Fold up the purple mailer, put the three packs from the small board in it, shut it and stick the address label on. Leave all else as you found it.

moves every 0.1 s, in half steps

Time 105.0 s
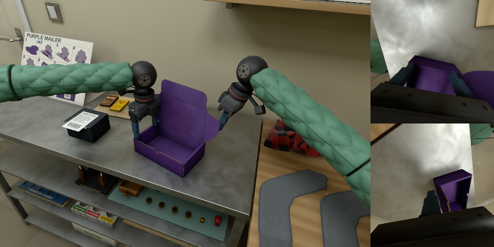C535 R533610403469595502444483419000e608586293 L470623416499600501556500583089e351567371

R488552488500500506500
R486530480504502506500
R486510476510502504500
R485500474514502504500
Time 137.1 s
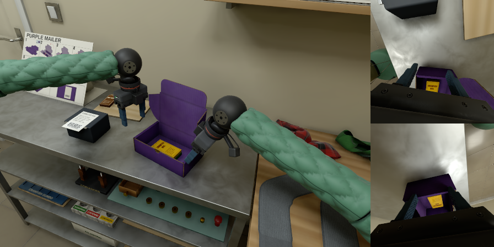C535 R513623387465591524444500417075e617599284 L457615421500600500567500574071e343566368

L471494533500518502504
L469494537500520502500
L465494545500522500500
L463494555502524500500
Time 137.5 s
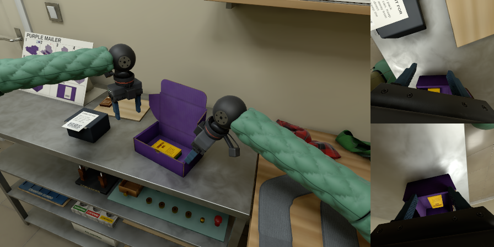C535 R513623387465591524444500417075e617599284 L450614430500600500577500564075e341567367

L457494565502526500505e510506506
L448494579500530500500
L444494589500534500500
L442496595502536500500
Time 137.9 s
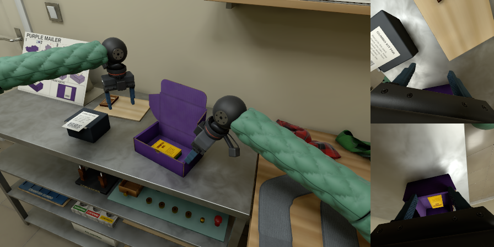C535 R513623387465591524444500417075e617599284 L440613446500600500589500545080e341569368

L444494597502534500500e536506517
L446494597502534502500
L446494595502534502503
L446494591502532500500
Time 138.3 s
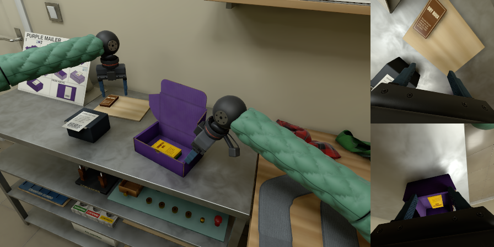C535 R513623387465591524444500417075e617599284 L429613467500600500598500522080e347570370

L450494585502530500500
L461494567502526502500e560504521
L471496549502522502500e554500517
L477496540502518500500
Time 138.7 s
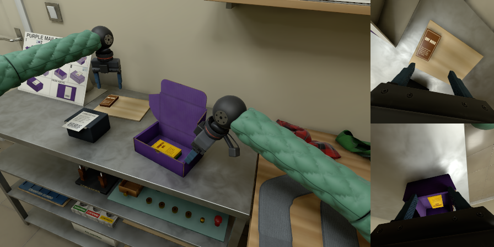C535 R513623387465591524444500417075e617598284 L419612482500600500600500503083e355570373

L481498532502516500500
L484498526502514502500
L486500524502514502500
L490502520500516500500
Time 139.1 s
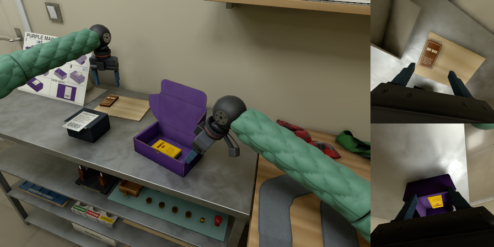C535 R513623387465591524444500417075e617599284 L416613489500600500600500491083e360571375

L490504514500516500500
L492504510500514500500
L496504506502512500500
L500502502
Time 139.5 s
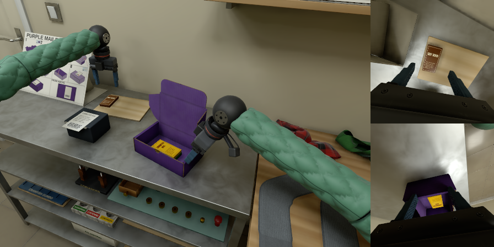C535 R513623387465591524444500417075e617598284 L414614492500600500598500481083e363572375

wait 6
L502496496
hold
hold
hold
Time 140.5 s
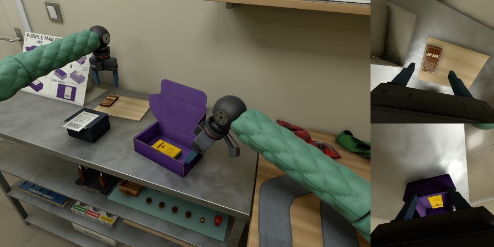C535 R513623387465591524444500417075e617599284 L414614492500600501598500480083e363572375

L500510496500502500497
L500524494500502500493
L500540494498502502500
L500548494498502500497e516524506
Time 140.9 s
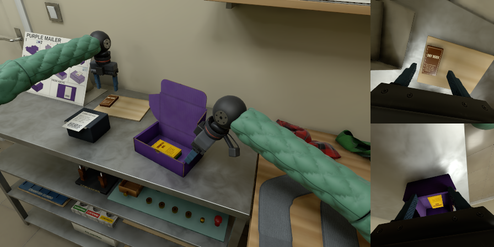C535 R513623387465591524444500417075e617599284 L414621491499600500598500479073e362575376

L500552492500502500500e510528508
L498548492500502500500e508528504
L500538494500502500500
L502526496
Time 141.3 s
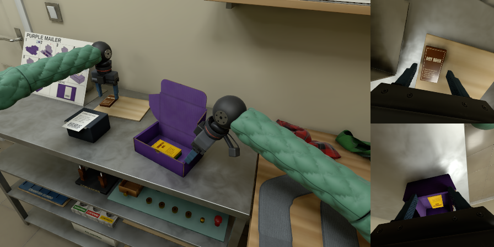C535 R513623387465591524444500417075e617599284 L414630490500600500597500478073e359578375

L502520496
L500518498
L500516498
L500514498
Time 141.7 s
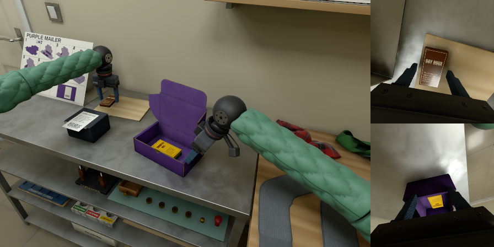C535 R513623387465591524444500417075e617599284 L414635490500600500597500477073e359581376

L502508496
hold
hold
L500496498500500500476
hold
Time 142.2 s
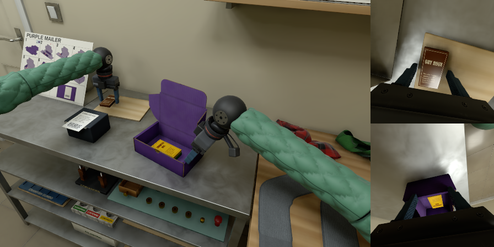C535 R513623387465591524444500417075e617599284 L414636490500600500597500477073e358581376

hold
hold
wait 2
L502482498
L502464496
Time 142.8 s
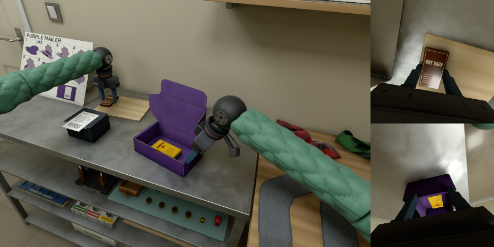C535 R513623387465591524444500417075e617599284 L414635490500600500597500477051e359581376

L508444486500492500500
L517436472500486500500
L531436449500480500500e488470492
L545444425500476500500
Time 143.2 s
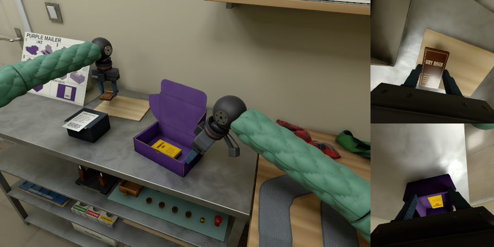C535 R513623387465591524444500417075e617598284 L417624485500600500599500486051e355576374

L554456409500474500500
L560466403500476500500
L562472401500478500500
L562478403498478500500e488490494
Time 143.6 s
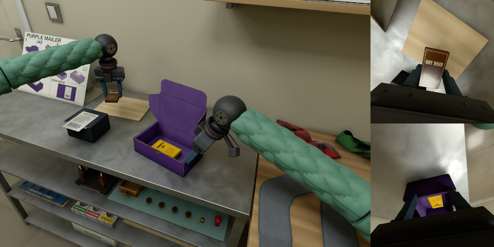C535 R513623387465591524444500417075e617599284 L428616466500600501600500503051e345572370

L562482403498476500500e494488496
L566484401498474500500e500488498
L564488403498472500500
L560492411498472500500
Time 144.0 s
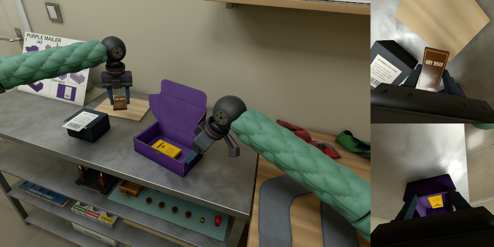C535 R513623387465591524444500417075e617599284 L441613446499600500598501521051e342569368

L549492425498476500500
L539494443498480500500
L531496457498482498500e512496504
L527498463500482498500
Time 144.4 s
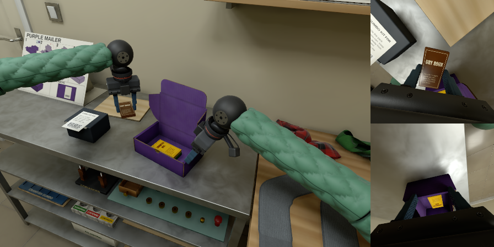C535 R513623387465591524444500417075e617599284 L449613434500600500593500537051e342568368

L521498466500482500500
L519500470500482500500
L516500476500484500500
L514500476500484500500
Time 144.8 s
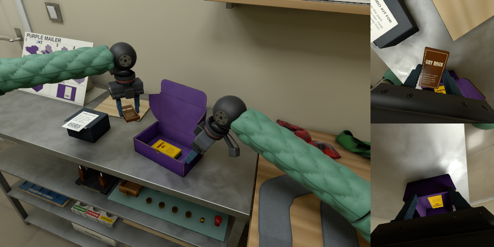C535 R513623387465591524444500417075e617598284 L453613428500600500588500548051e342567367

L514500476498484500500
L514500478498482500500
L516502476500480500500
L516504476500476500500
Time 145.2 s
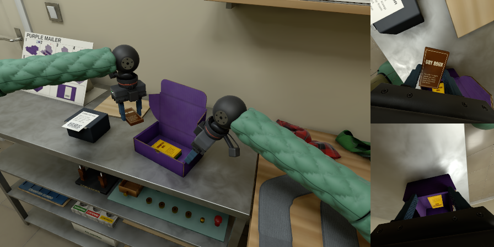C535 R513623387465591524444500417075e617598284 L456614424500600500580500559051e343567368

L516504476500474500500e514494504
L518504474500472500500e514494504
L518500474500474500500
L518500478500476500500
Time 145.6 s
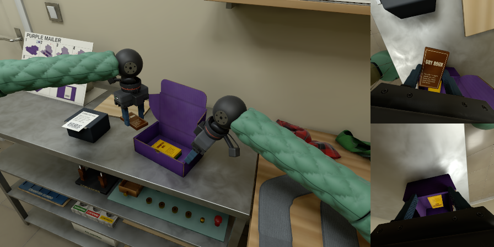C535 R513623387465591524444500417075e617599284 L459615419500600500568500574051e344565368

L520500480500478500500
L522500480500482500500
L526498481500488500500
L534498479500492500500
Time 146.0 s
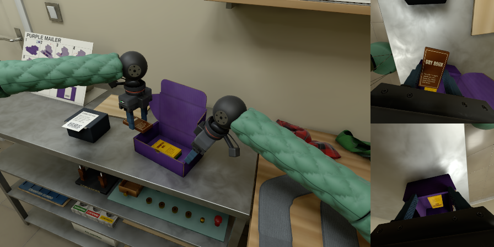C535 R513623387465591524444500417075e617599284 L463615415500600500557500582051e346565369

L557500469e550494517
L577502459e566492521
L587506456e574496523
L585512460e576502523
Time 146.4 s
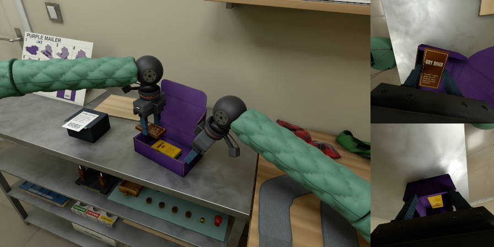C535 R513623387465591524444500417075e616599284 L478616408500600500556500583051e357563372

L569512469
L546508481
L522504490
hold
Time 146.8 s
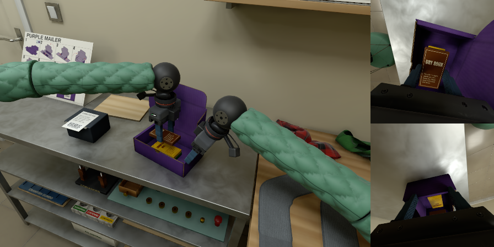C535 R513623387465590524444500417075e616599284 L488619403500600500556501583051e365563374

hold
hold
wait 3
L498498500
hold
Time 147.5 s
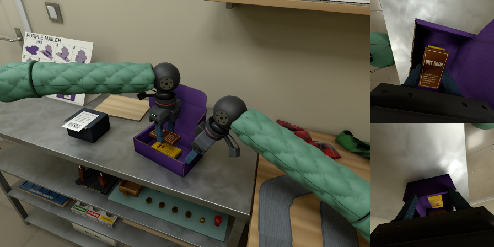C535 R513623387465591524444500417075e617599284 L488619403500600500556500583051e365563374

hold
L500498498
L500500498
L500514498
L500530500
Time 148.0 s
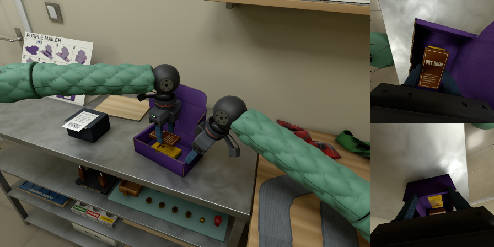C535 R513623386465591524444500417075e617599284 L488621403500600499556500583051e365564374

L500544500502500500500
L502544502e508520506
L502536500
L500522498
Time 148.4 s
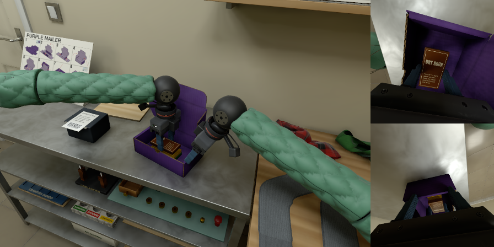C535 R513623387465591524444500417075e617598284 L489629404500600500556500583051e366567375

L500514498
L500510498500498500517
L500504498
L500500498500500500500
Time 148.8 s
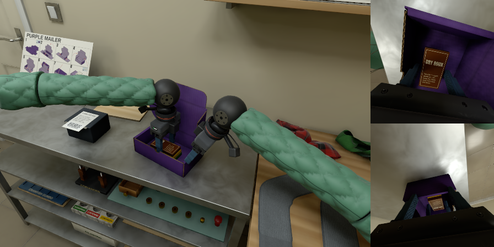C535 R513623387465591524444500417075e617598284 L489632404500600500555500583068e366569376

hold
hold
hold
R496526500 L498482498
R496528500 L498462498
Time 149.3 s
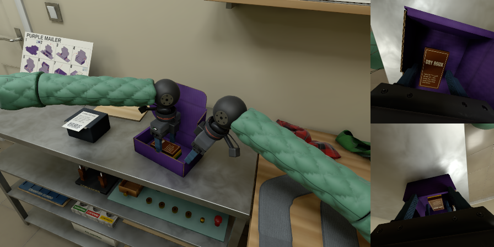C535 R513623387465590524444500417075e617599284 L488631404500600500556500583068e365568375

R496530500 L496440500
L490430502e502472494
L468442509
L442462521
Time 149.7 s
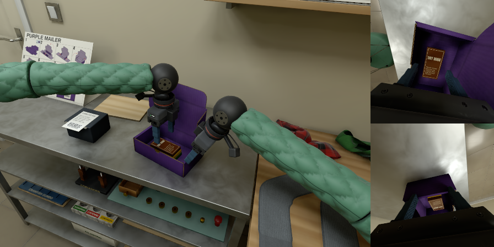C535 R513623387465590524444500417075e616599284 L486618404500600501556500583068e363563374

L417480534
L409486544500500500496e438510483
L419484542e450508485
L433474537498500498467e462504487
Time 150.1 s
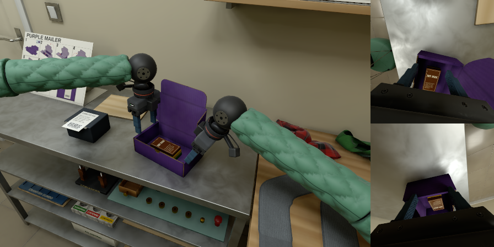C535 R513623387465590524444500417075e617599284 L469615413500600500556500583064e350564370

L457452529494500490500e472502489
L471430527488500484463e480500492
L487418530486500480500e496498498
L499416536486500480486e510498504
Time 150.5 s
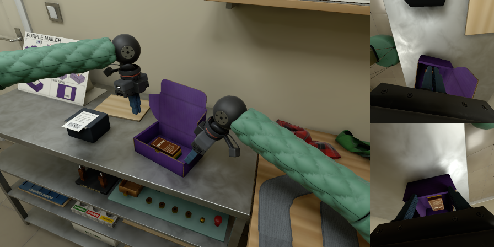C535 R513623387465590524444500417075e617599284 L462602419510599493556500583002e344563367

L515432546486500486500e544494517
L531450561488500496500e574490525
L547470573490500502500e605488534
L554480579492500504500
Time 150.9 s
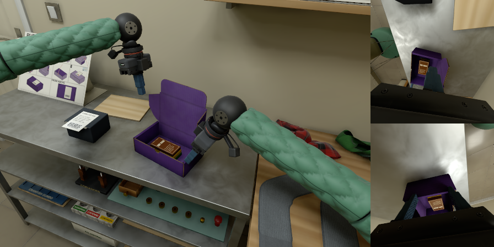C535 R513623387465591524444500417075e617599284 L467591432516597484556504583000e355560371

L549498567494500504500
L537512549494500504500
L521540526492498504500
L510566506492498502500e532534515
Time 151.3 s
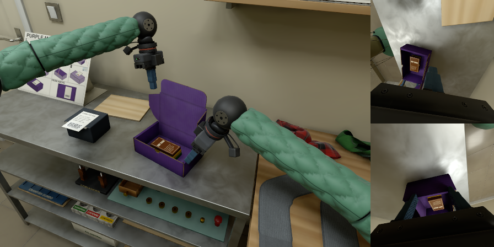C535 R513623387465590524444500417075e616599284 L475594443513597478555511583000e371562375

L502584496490498502500e516544512
L500582492490500500500e512548512
L500574490490500500500e510546510
L496558486494500498500e502540508
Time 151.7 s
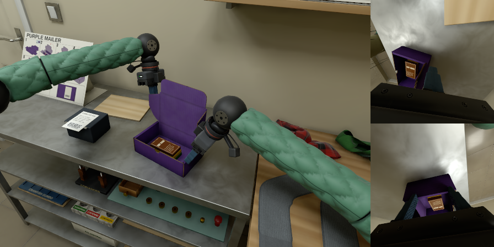C535 R513623387465590524444500417075e617599284 L476611442513595471555517582000e371570377

L488532480498498494500e482528502
L482514476500498490500e468522497
L480498476500498486500
L487498474502498482500
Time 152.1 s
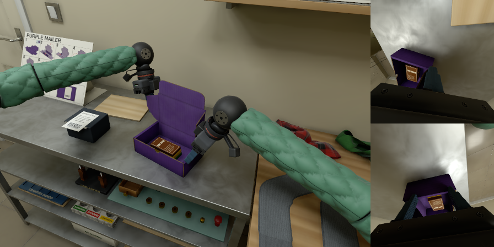C535 R513623387465590524444500417075e617599284 L473615437519594471555514582000e362574376

L490496478504500482500
L492494478506500480500
L494492476510500476500
L497490470515500472500
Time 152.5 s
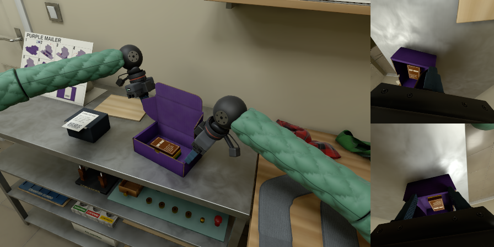C535 R513623387464590524445500417075e617599284 L471615433533591476555502583000e350578373

L501486464519502468500e438524479
L507484462521504468500
L513484462523504468500
L519484464525502470500
